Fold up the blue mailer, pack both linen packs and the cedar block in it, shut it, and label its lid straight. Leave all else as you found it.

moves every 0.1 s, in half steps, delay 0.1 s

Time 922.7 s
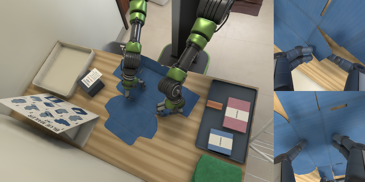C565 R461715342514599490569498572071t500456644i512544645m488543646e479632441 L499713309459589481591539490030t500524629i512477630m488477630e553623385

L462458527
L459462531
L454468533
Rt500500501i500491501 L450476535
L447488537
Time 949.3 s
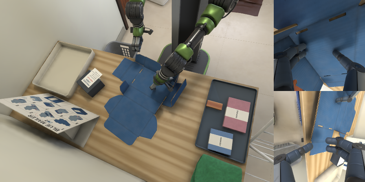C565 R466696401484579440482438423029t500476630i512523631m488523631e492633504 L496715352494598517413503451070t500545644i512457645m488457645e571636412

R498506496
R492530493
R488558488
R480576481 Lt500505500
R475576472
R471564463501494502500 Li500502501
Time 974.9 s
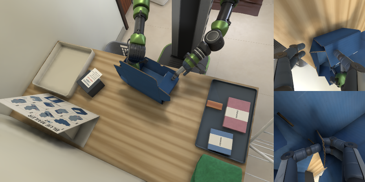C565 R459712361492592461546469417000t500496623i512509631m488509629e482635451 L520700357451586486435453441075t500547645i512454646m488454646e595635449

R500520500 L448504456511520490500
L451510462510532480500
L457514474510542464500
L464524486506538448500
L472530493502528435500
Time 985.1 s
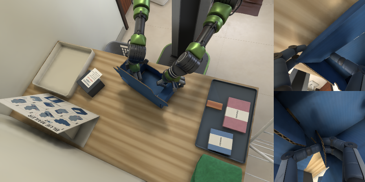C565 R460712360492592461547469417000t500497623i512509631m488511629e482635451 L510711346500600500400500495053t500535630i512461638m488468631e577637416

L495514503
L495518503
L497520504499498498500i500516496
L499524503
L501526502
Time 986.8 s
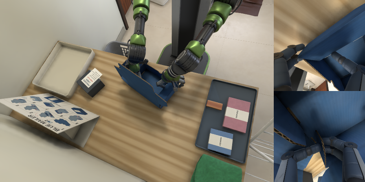C565 R459712360492592461547469417000t500497623i512509631m488510629e482635451 L509708346500600500401500486064t500540636i512454643m488462637e577638417

L491492504500492500500i500504503m500500503
L493496503t500498500i500503501m500503500
Lt500488497i500511499m500511498
Lt500476493i500521498m500519496
Lt500467488i500532495m500526493
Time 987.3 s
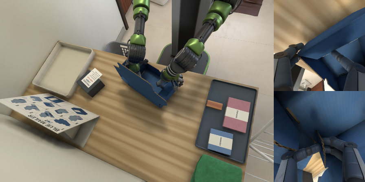C565 R459712360492592461547469417000t500497623i512509631m488510629e482635451 L508705346500600500402500481068t500540641i512451648m488459641e577638417

Lt500470489m500521495
Lt500475491i500530496m500515497
Lt500479493i500525497m500512498
L498498496t500485496i500518499m500508499
L497500495t500495499i500506500m500503499
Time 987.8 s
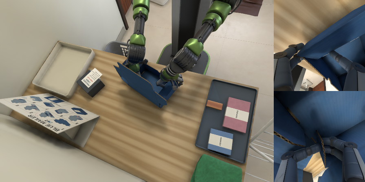C565 R459712360492592461547469417000t500497623i512509631m488510629e482635451 L508706346501600500401501483059t500535640i512452647m488466640e577637417

Lt500501501i500499500m500500501
L496496491498490501500t500502503i500498500m500499503
L494490492498488501500t500503505i500498500m500498505
L492486493498486501500t500503504i500498500m500498505
L494484496500488500500t500502503i500499500m500499504
R498518510 L495486498i500502500m500500503
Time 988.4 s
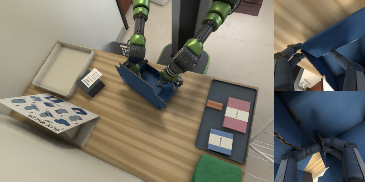C565 R459712360492592461547469417000t500496623i512509631m488510629e482635450 L508705345500600500402500478067t500539645i512448647m488462645e577637416

L496488500t500501501i500504500m500501502
Li500506500m500502501
Li500506500
Lt500499500i500507500m500503499
Li500507500
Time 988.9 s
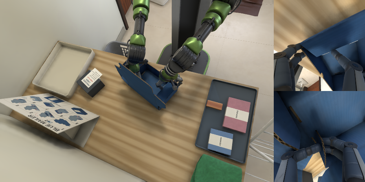C565 R459712360492592461547469417000t500496623i512509631m488510629e482635450 L507703344500600500403500475068t500541646i512450647m488461648e576637416

Li500508501
hold
Lt500498500i500508501
Li500508500
Li500508500m500500499
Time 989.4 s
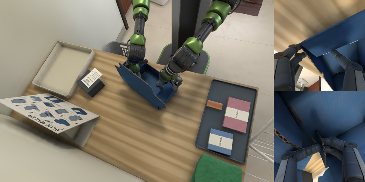C565 R459712360492592461547469417000t500496623i512509631m488510629e482635451 L507703344500600500403500475066t500541646i512452647m488463647e576637416

Lt500501500i500491500m500493500
Lt500501500i500485499
Lt500501500i500483498m500494500
Lt500499500i500493499m500496499
Lt500499500i500502500m500498499
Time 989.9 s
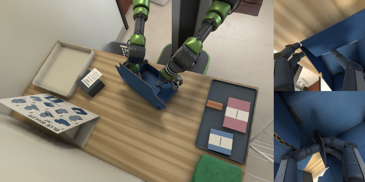C565 R459712360492592461547469417000t500496623i512509631m488510629e482635451 L507703344500600500403500475076t500542646i512439647m488457647e576637416

Li500506501
hold
Lm500501500
hold
Li500501500
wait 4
L501500502
hold
hold
R500524509 L500500500500506500500
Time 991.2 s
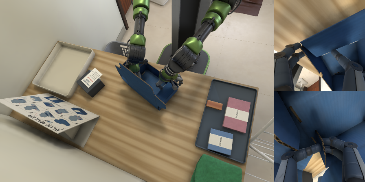C565 R459712360492592461547469417000t500496623i512509631m488510629e482635451 L507703344500600500403500475075t500541646i512443647m488456646e576637416

R500528509 L501502497500512500500
R500530509 L500502496500518500500
L501502493500522500500
L500502491500524500500
L500502491500524500500
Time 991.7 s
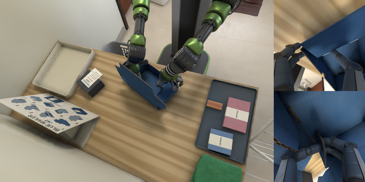C565 R459713360492592461547468418000t500497622i512509631m488510629e482635450 L507703344500600500402500483075t500541646i512443647m488456646e576637415

L498502492500520500500m500500501
L499502494500518500500
Lm500501501
Lm500503501
Lm500504500
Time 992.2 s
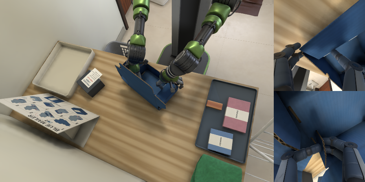C565 R459713360492592460547468418000t500497622i512509631m488510629e482635450 L507703343500600500400500496075t500541646i512443647m488455647e575637413

hold
hold
Li500510499m500500499
Li500517500m500499499
Li500515500m500499499
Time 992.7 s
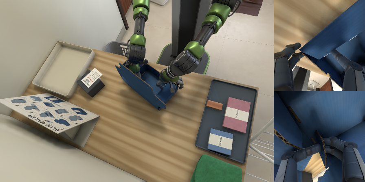C565 R459713360492592460547468418000t500497622i512509631m488510629e482635450 L507703343500600500400500497073t500541646i512445647m488456647e575637413

Li500522499m500500499
Li500524498
Lm500501500
Li499520499m500501501
R499528512
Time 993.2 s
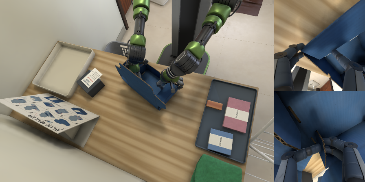C565 R459713360492592461547468417000t500497622i512509631m488510629e482635450 L508703342500600500400500497071t500542646i512453647m488455646e575637413

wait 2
R499522507505500496500
R497516504506500495500
R498510501508500494500
R497506499508500494500
R498502496505500493500
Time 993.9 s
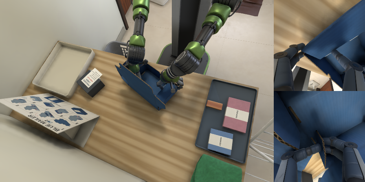C565 R459713360494593463546470417000t500497623i512509631m488510629e481635449 L508703342500600500400500497070t500543646i512454647m488456647e575637413

R497500495504500494500 L495500503500500500500
hold
R502502499
hold
hold
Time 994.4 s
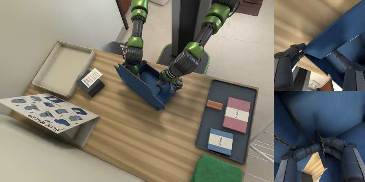C565 R458712359496594465545471416000t500496624i512509632m488509630e481634447 L508703342501600500400501497070t500543647i512456647m488456647e575637413

R504502503503498496500t500515490 L496498502
R504500503
R504498503505498496500
R505496502
R505496502503498496500
hold
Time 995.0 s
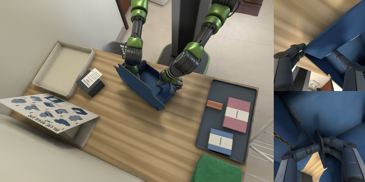C565 R459712359497594467545471415000t500495625i512508632m488508630e481634446 L508703342501600500400501497070t500543647i512456647m488456647e575637413

hold
hold
hold
L498502501499490503500t500496499i500504500m500504500
L497506499499480503500t500481496i500515498m500515498
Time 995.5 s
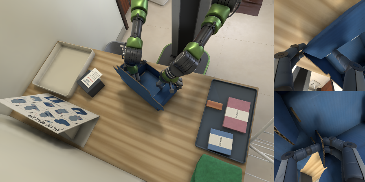C565 R459711359498594467545472415000t500495625i512508632m488509630e481634446 L508703342501600500400501498071t500544647i512456647m488456647e574637413

L499510498499474503500t500468491i500527495m500526496
Rt500515488i500483487 L499516498499474503500t500466490i500535493m500527495
R503502505 L500518496499476503500t500469491i500538493m500521496
L502524495499476503500i500539493
L504530494i500533496m500522496
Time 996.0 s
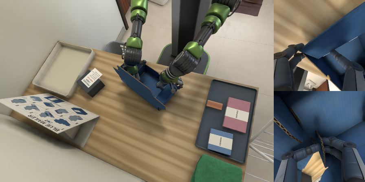C565 R459711358498594467545471416000t500496625i512508632m488509631e480634445 L508705342501600500401501489063t500538645i512453645m488463646e575637413

L504536494499482503500i500533496
L506538495499486503500
L509540496497488504500
R507502505 L513542496497490504500
L514544498499492503500
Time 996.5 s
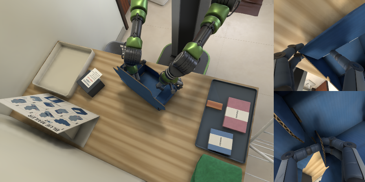C565 R458711359498594467545471416000t500496625i512508632m488510631e480633445 L507706342501600500401501489062t500537644i512452645m488463645e574637412

L514542498
hold
hold
hold
L506520499502494499500t500477495i500525498m500516498
L500504500t500492499i500508500m500506500
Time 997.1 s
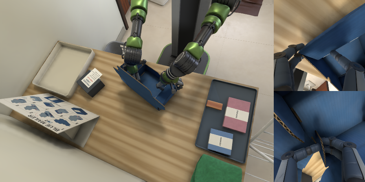C565 R459711359498594467545471416000t500496625i512508632m488510631e480634445 L508706342500600499401500489062t500538644i512453645m488464645e575637413

L498498501t500500501i500499501m500499501
L497496499500490500500t500502502i500498501m500498502
L497492499498488501500
L495488498498484501500
L495486498498482501500
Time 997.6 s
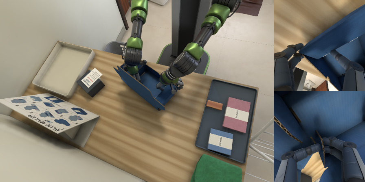C565 R459711358498594467545472415000t500496625i512508632m488509631e481634445 L508705342500600500401500488067t500540645i512450646m488461647e575637413

L494484496500480500500m500503500
L494484496500480500500t500498500i500504501
L493486495498482501500i500505501m500505500
Ri500484488 L493490495498484501500t500495500i500507501m500507500
L495494498498488501500i500507501m500508500
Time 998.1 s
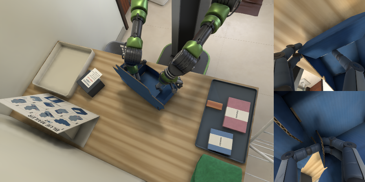C565 R459711359498594467545471415000t500496625i512508632m488509631e481634446 L506703341501600500402501478072t500542646i512448646m488458647e575637414

Li500506500
Lt500498500i500506500m500508499
Li500506500m500509499
Li500506500
Li500507500m500509499
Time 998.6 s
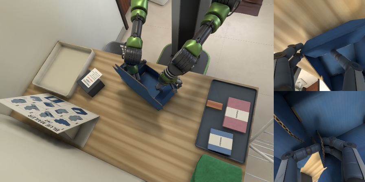C565 R459711359498594467545471415000t500496625i512508632m488509630e481634446 L506702340500600499404500473067t500539646i512450647m488460647e575637414

Lm500510499
L496500502t500499500
L497506504
L497512504m500509499
L497518504
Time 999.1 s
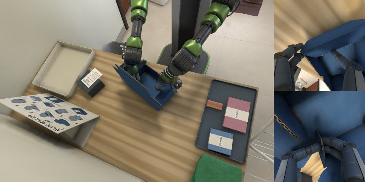C565 R459711359498594467545471415000t500496625i512508632m488509630e480634446 L506703340500600499404500473066t500539646i512450646m488461647e575637414

L497520504i500507499
L495522503m500509499
L495520503i500507499m500509499
L495516504i500507500
Lt500500499
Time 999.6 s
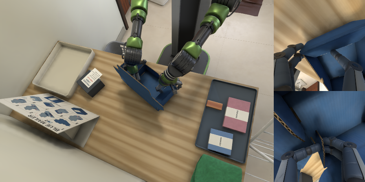C565 R459711359498594467545472415000t500496625i512508632m488509631e480634446 L506706340501600499404500473066t500539646i512451645m488462647e574637413

L496508502501498502500i500508501m500509500
L496506502
Lt500501500
Lt500500501
Lt500500501
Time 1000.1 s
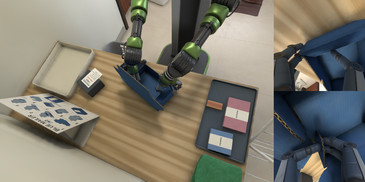C565 R459711359498594467545472415000t500496625i512509632m488509630e480634446 L506707341501600500404501473065t500540645i512451646m488463647e574637413

Li500506501
Li500504501m500503500
Li500502501m500501500
L501498502500502500500i500501500m500499500
L506500504500508500500i500500499
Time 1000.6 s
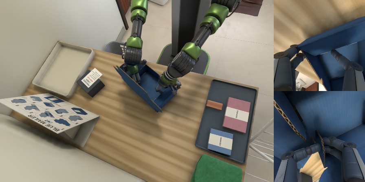C565 R459711359498594467545472415000t500496624i512508632m488509631e481634446 L505708341500600500404500472061t500540646i512456647m488467647e574637413

L513498505500514500500i500499500m500498500
L516498501500522500500i500499500m500496500
L514496498500526500500i500497500m500496500
L510496493500524500500
L505496491500518500500
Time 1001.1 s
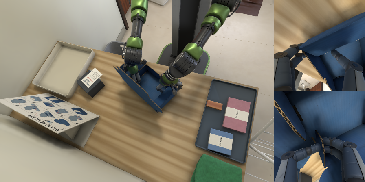C565 R459711359498594467545472415000t500496624i512508632m488509631e481634446 L507707341500600500402500482064t500541646i512454647m488464647e575637413

Li500498500m500499500
hold
hold
Lt500498500
hold
hold
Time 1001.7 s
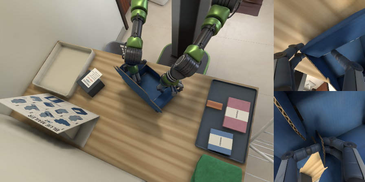C565 R459711359498594467545472415000t500496624i512508632m488509631e481634446 L508707339500600500401500490066t500541646i512452647m488463647e574637411

Lt500503500i500515500m500498500
Lt500505500
Lt500506500i500520499
Li500523497
Lt500500499i500524496
Lt500496499i500523495
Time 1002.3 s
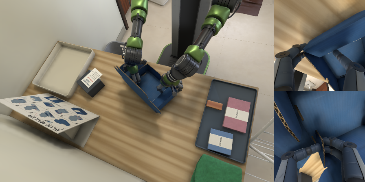C565 R459711359498594467545472415000t500496624i512509632m488509631e481634446 L508707339500600500401500490068t500547646i512462647m488461647e574637412

Li500523495
Li500523494
hold
hold
hold
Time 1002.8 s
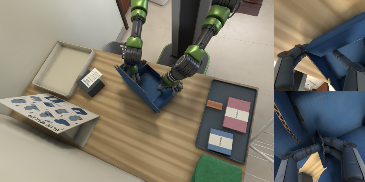C565 R459711359498594467545472415000t500496625i512509632m488508630e480634446 L509707339500600500401500490064t500545645i512467646m488461647e574637412

hold
L507498505500518500500
L517498507500532500500
L521498501500540500500
L513496494501534502500
L499496485
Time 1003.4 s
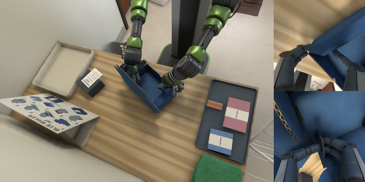C565 R459711359498594467544472415000t500496625i512509632m488508630e481634446 L511707340501600500400501502059t500544645i512475645m488461647e574637411

L485496483500508500500i500483503
L478498486500494500500i500476503
L475498494500486500500i500476502
L481500502500480500500t500499500i500493500
L485500505500480500500t500499500i500507499
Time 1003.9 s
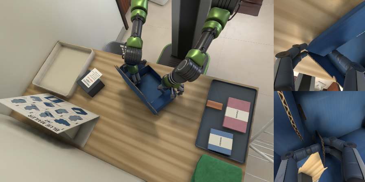C565 R459711359498594467545472415000t500496624i512508632m488509631e481634446 L509707337500600500400500507066t500543645i512457648m488461647e572636407

Lt500499500i500512499
Lt500498500
Li500511499
Li500514499
R501498502500500500500 L501498502
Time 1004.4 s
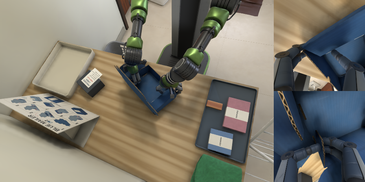C565 R459711359498594467545472415000t500496624i512509632m488509631e481634446 L507707337500600500400500498063t500541645i512461647m488461647e572636408

Li500513498
hold
Li500511498
Rt500515487
hold
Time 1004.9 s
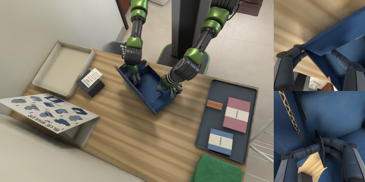C565 R459711359498595467545472415000t500496624i512508632m488509631e481634446 L507707337500600500400500498062t500541645i512464647m488461647e572636408

R503500505
R505500511 L497500504
R505500511499498498500
R504498509
Li501505499
L501498502t500498500i500504499
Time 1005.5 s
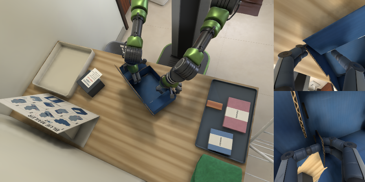C565 R459711360498594467545471415000t500496624i512508632m488509631e481634447 L507707337500600500400500498058t500541645i512471646m488461647e572636408

hold
R501500502500500500500
hold
hold
R501498502
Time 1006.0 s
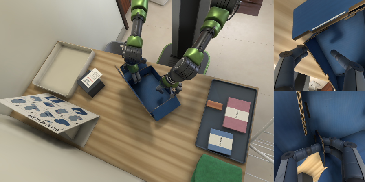C565 R459711360499595467545471415000t500496624i512508632m488509631e481634447 L507707337500600500400500498055t500539645i512473645m488461647e572636408

R501498502500500500500
Rt500515488i500484490
hold
hold
hold
hold
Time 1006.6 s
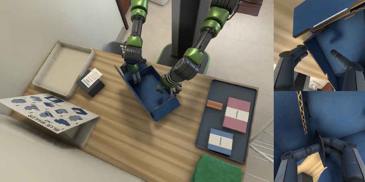C565 R459711360499595468545472415000t500496624i512508632m488509631e481634447 L507707337500600500400500498055t500539645i512473645m488461647e572636408

R503498505 L501498502
hold
R503498505
R502498504
L501498502
hold
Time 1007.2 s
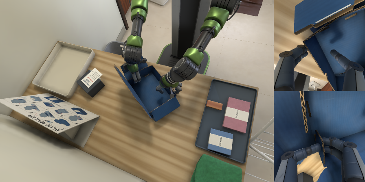C565 R460711361499595468545472415000t500496624i512508632m488509631e481634448 L507707337500600500400500498055t500539645i512473645m488461647e572636408

hold
Lt500508501i500493500m500493500
Li500489500
Li500492500
Li500499500
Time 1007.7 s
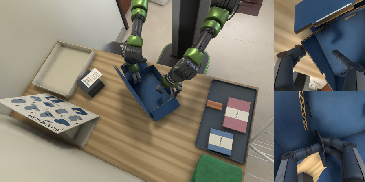C565 R460711361499595468545472415000t500496624i512508632m488509631e481634448 L507707337500600500400500498069t500546646i512465645m488455647e572636408

Li500503501
hold
Li500504501
Li500506501
Li500508501
Li500508500
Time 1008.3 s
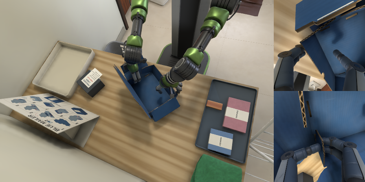C565 R460711361499595468545472415000t500496624i512508632m488509631e481634448 L507707337500600500400500498068t500547646i512469647m488454647e572636408

Li500506499
Rm500483489 Li500501497
Li500497497
Li500492497
L502500504i500492499
